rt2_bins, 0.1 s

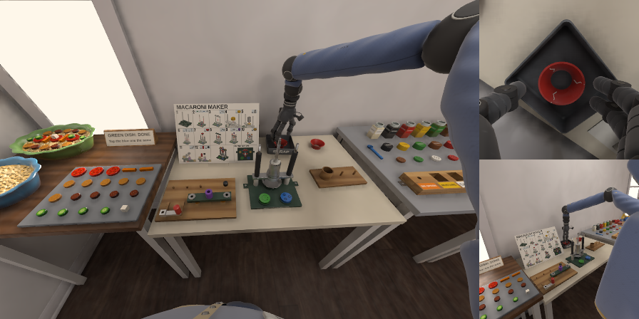R 927 -127 77, 1 1 -100, -75 66 0, 93, tips 0 -58 177, 15 57 178, -15 57 178. Head 8 42. Camera 141 8 587, 73 10 -67, 14 -99 0

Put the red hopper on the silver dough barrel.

0 130 113 134 127 128 135 95 128 128 128 128 128 128 128 128 128 128 128
